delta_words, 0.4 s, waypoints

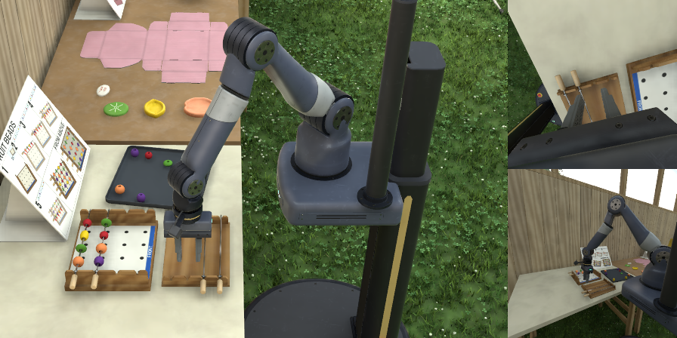R -129 1279 1349, -1 100 -6, -100 -1 -2, 34. Base. Camera 1376, 1 60 80, 100 -2 0

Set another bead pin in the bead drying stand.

R right 35 down 39 near 28 tipaway 3 B500500500
